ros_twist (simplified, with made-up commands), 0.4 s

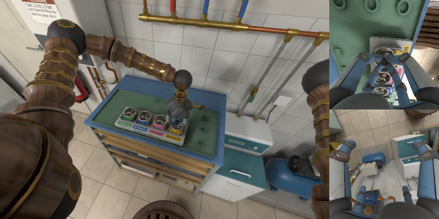R 517 -706 259, 0 0 -100, 84 54 0, 195, tips 0 -110 179, 109 0 179, 0 109 179, -109 0 179. L 566 101 91, 0 0 -100, -64 -77 0, 18, tips 0 18 180, 19 -1 178, -2 -19 179, -19 1 178. Base. Camera 113 23 710, 63 21 -75, 32 -95 0

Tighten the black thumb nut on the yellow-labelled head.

right_twist: {linear: {x: 0.000, y: 0.000, z: 0.000}, angular: {x: 0.00, y: 0.00, z: 0.00}}
right_gripper: {position: 0.195}
right_thumb: {thumb_x: 0.000, thumb_y: 0.000, thumb_z: 0.000}
right_index: {index_x: 0.000, index_y: 0.000, index_z: 0.000}
right_middle: {middle_x: 0.000, middle_y: 0.000, middle_z: 0.000}
right_ring: {ring_x: 0.000, ring_y: 0.000, ring_z: 0.000}
left_twist: {linear: {x: 0.000, y: 0.000, z: 0.000}, angular: {x: 0.00, y: 0.00, z: 0.00}}
left_gripper: {position: 0.024}
left_thumb: {thumb_x: 0.000, thumb_y: 0.023, thumb_z: 0.005}
left_index: {index_x: 0.023, index_y: -0.008, index_z: 0.006}
left_middle: {middle_x: -0.008, middle_y: -0.025, middle_z: 0.007}
left_ring: {ring_x: -0.024, ring_y: 0.005, ring_z: 0.006}
cmd_vel: {linear: {x: 0.000, y: 0.000}, angular: {z: 0.000}}
